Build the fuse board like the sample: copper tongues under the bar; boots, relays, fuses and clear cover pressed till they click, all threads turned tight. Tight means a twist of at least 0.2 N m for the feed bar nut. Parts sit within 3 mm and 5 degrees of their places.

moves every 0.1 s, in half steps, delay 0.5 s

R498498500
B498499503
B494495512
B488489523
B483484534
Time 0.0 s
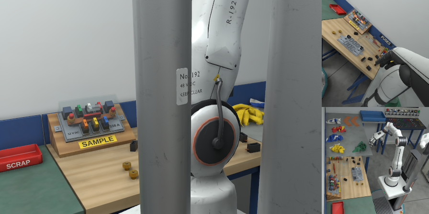C515 R597539448500600500438499578136t521485675i530648677m506649678r482650673l460647646e531457380

B477479544
B472474555
B469470562
B467467568
B465465572
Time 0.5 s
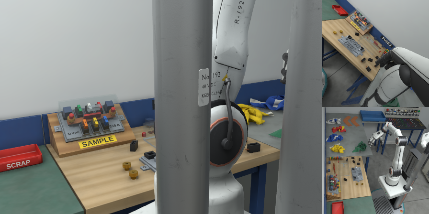C515 R597539451500600500434499575136t521484675i530648677m506649678r482650673l460647646e534457380

B463463576
B463464576
B463463578
B464465573
B465466571
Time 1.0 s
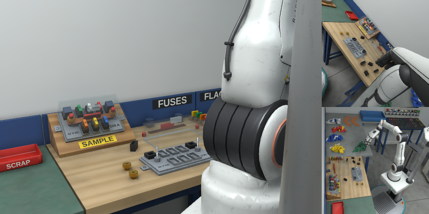C515 R597539464499600500419499558136t521484675i530648677m506649678r482650673l460647646e550457381

R500500498 B469470563
B473473557
B477478547
B481483537
B486488527
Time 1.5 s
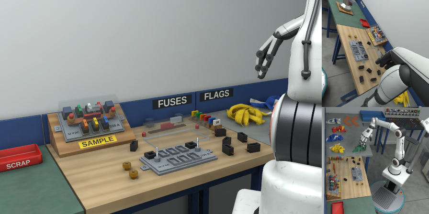C515 R592539481499600500405499532136t521484675i530649677m506649678r482650673l460647646e571457387

B492493516
hold
hold
hold
hold
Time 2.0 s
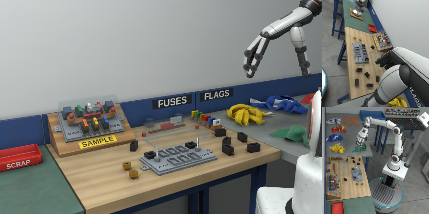C515 R586539490499600500401500514136t521484675i530649677m506649678r482650673l460647646e583456395

hold
hold
hold
R498506498e500506500
R498518498e500520500
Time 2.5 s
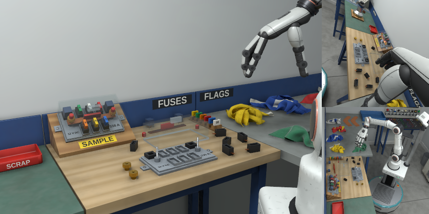C515 R585539491499600500401499513136t521484675i530649677m506649678r482650673l460647646e585456396

R500534498e500534500
R500546498e500542500
R498550498e500542502
R498544498e500540500
R500540498e500540500
R500538498e500540500
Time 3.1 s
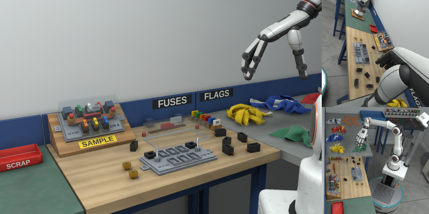C515 R585543491499600500401499513136t521484675i530649677m506649678r482650673l460647646e585461396

R498538498e500540500
R498536498e500538498
R500534498e500540498
R500526498e500540498
R498512498e500524498
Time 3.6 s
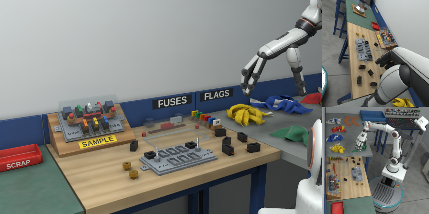C515 R585555491499600500401499513136t521484675i530649677m506649678r482650673l460647646e585470397

hold
hold
hold
hold
hold
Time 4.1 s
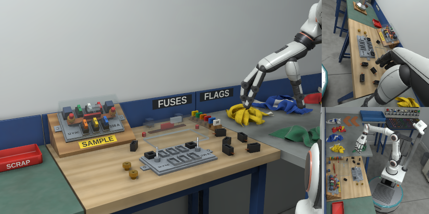C515 R585564491499600500401499513136t521484675i530649677m506649678r482650673l460647646e585482396

Ri499500500m500493500r500499500
Ri496500500m500459494r500474501l501492504
Ri493500500m501425466r501432485l504456509
Ri493500499m503428440r503413443l509416484
Rm504458438r503441428l509420443
Rm502487462r502477446l506459435
Rr501497479l501494461
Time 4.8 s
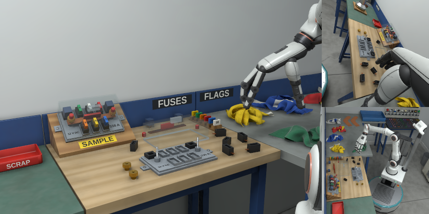C515 R585564491499600500401499513136t521485675i528648677m506635677r482643673l460645647e585481396

Rr501499496l500502485
Rt500502500i500499500m500500499r500501493l501500494
R498500500500504500500t500507501i500494500r500501494
R496502503500506500500t500512501i500491500
R495504505500508500500t500515501i500492499
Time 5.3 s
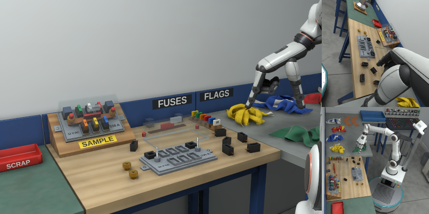C515 R585564491499600500401499513097t521484675i522643678m509562608r485557601l469554594e585481396

R493506507500510500500t500513500i500491499
R489508510500516500500t500513500i500489500
R488510514500522498500t500512500i500488500
R486512516500524498500t500513500i500488500
R486512516502526500500t500511500i500489500
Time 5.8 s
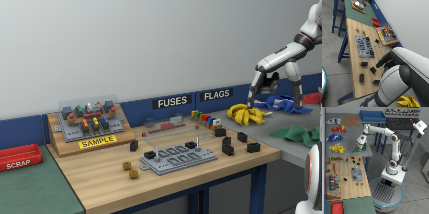C515 R585564492499600500401499516082t522494676i522634679m509562606r486557594l470555585e585481396

R485516520502530500500t500510500i500488500
R481516523502532500500t500510500i500488500
R481518523502534498500t500509500i500495500
R481518523502536498500t500509500i500495500
R480518525502534500500t500508499i500488498m500500498r500500498l500501499
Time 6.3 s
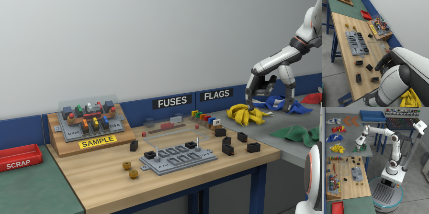C515 R582568496500600498407501536050t522517677i522615678m509562606r486557594l470555585e584481394

R482518525502534500500t500499500i500498500m500500499r500500499
R482518525502536498500t500502500i500497500
R480518525502536498500t499499501i499504501m500500501r500500501l500500501
R480520525502536498500m500500501
R481524523502534498500
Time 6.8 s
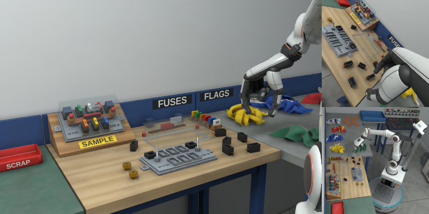C515 R578573502500600496421502561032t522529677i522604678m509562606r486557594l470555585e582480392

R481526523501534496500
R481526523501534496500
R485526519504526497500
R488528514504520499500
R492528511502516498500
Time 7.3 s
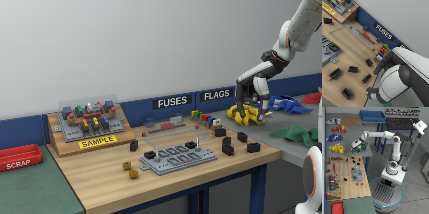C515 R573579510500600495448504586030t521530677i521602678m509562605r486557594l469556585e580480391

R491528509502514498500
R493522505502510500500
R498514500
R500510498
R500510498
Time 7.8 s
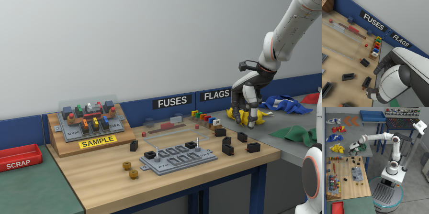C515 R569587515501600494470506595030t521530677i521602678m509562605r486557594l469556585e578481394

R500508498
hold
hold
hold
hold
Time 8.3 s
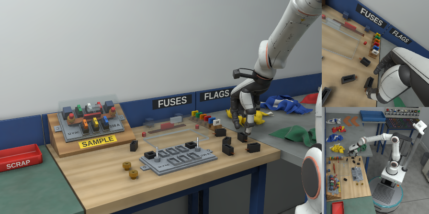C515 R569592516500600495475505597030t521530677i521602678m509562605r486557594l469556585e578481396

hold
R498496498
R497496496
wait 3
R502510500500500498500t500507500i500494500
R502522500
R500524500t500506500i500494500
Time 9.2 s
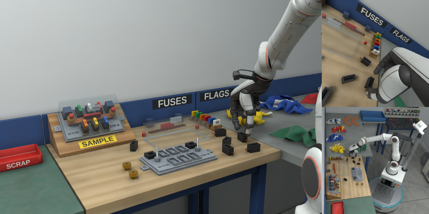C515 R568592516500600495475505597030t521530677i521602678m509562605r486557594l469556585e578481396

R500516498t500506500i500494500
R500506498t500505500i500494500
Rt500502500i499498500
Rt500505498i500494498m500500499r500500499l501500499
Rt501510497i501490497m500500496r500500496l501500496
Rt501513496i502486496m500500495
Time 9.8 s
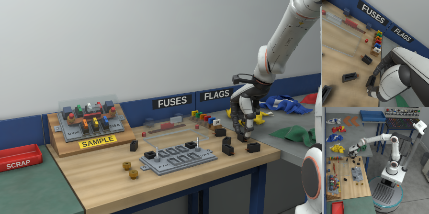C515 R569596516501600495475506597021t521537677i522597678m509562605r486557594l469556585e578481398

Rt501513497i502488497m500500495r500500496l501501496
Rt501513497i502487497m500500495r500500496l501501496
R500496498m500500496r500500496
R500488498i501488497m500500496r500501496l500501497
R495474497500498498500m500500496r500501496l500501497
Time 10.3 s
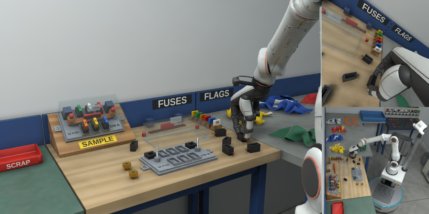C515 R569597516501600495475505597017t521539677i521594678m509562604r486557593l470556584e578482398

R482454491
R465442483500496500500m500500496r500501496l500501497
R439442469500494500500
R416452456500492500500m500501497r499501497l500501497
R403466448500490500500
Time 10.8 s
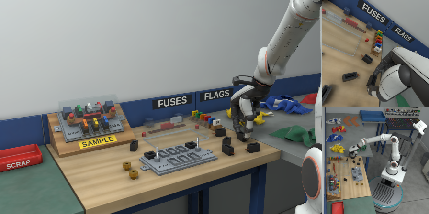C515 R569595516501600495475505597017t521539676i522593678m509562596r486557585l470558577e578481397

R399476447498490502500m500502498r499502499
R397482447498490502500
R395482445498488502500
R397484445498488502500r500502499
R399484448498490502500
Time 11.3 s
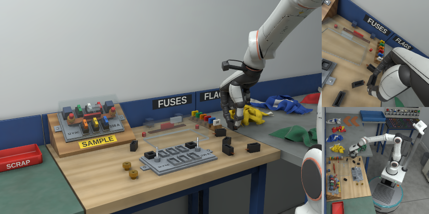C515 R556583510502600495470505595017t521539676i521593678m509562591r486558581l469559573e576479387

R399484448498490502500
R399492448498488502500
R406510452498490502500
R416530456498492502500
R443552470498494502500
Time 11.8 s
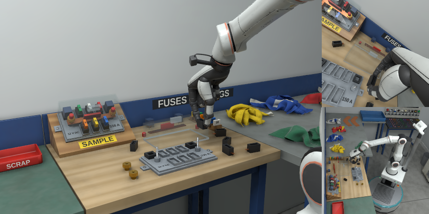C515 R528577496503600496461505592018t521539676i521593678m509564589r486560580l469559572e576478378

R467564483499496504500
R487552494499498504500
R498536498
R502516500
hold
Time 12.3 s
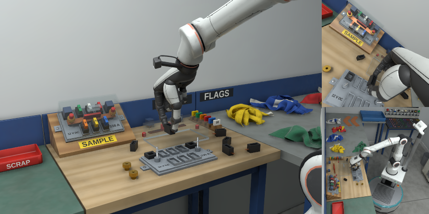C515 R502578483504600496453506588018t521539676i521593678m509564589r486561579l469559572e575478378

hold
hold
hold
R502500500
R502500502
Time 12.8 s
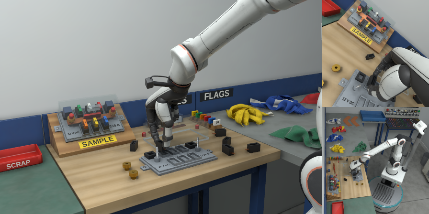C515 R497590481502600495451506587018t521539676i521593678m509564589r486561579l469559572e571479382

hold
hold
hold
R503502495
R507506491
R505508493498500500500
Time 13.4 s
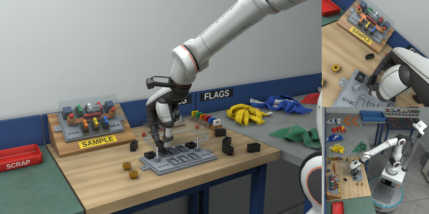C515 R497590481502600495451505587018t521539676i521593678m509564589r486561579l469559572e572479382

R502510498
R500512500
R500512500
hold
R502502498
hold
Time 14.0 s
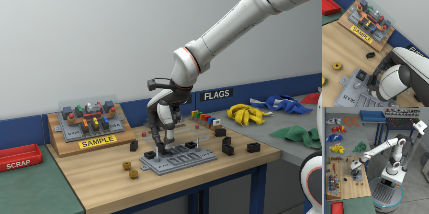C515 R498592480502600494451506587018t521539676i521593678m509564589r486561579l469559572e571479383

hold
Rt500510498i502490498
Rt500503499i501497499
Rt500499500i500501500
Rt500498500
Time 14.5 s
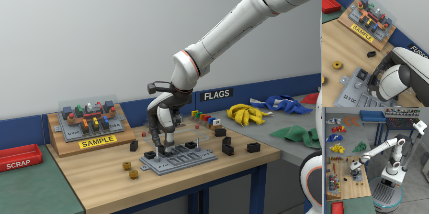C515 R498594480502600494451506587018t521540676i521594678m509564589r486561579l469559572e571479383

Rt500498500i500501500
Rt500498500i500502500
Rt500495500i500506500m500499502r500499502l500499502
Rt501494500i500506500m500499508
R500498500m500499508r500497508l501497507
Rm500500509r500498505l501498505
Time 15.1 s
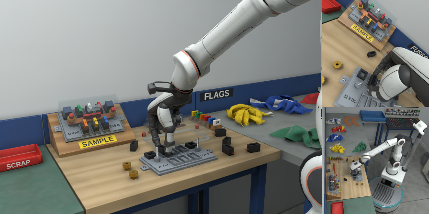C515 R498594480502600494451506587021t521537676i521596678m509564589r486561579l469559572e571479383

Rt500499500m499499508r500496506l502497505
Rm500498506r500497505l501499506
Rm500499505
R500488498i500499500r500500503l500501504
R502476500r500501502
R512458502
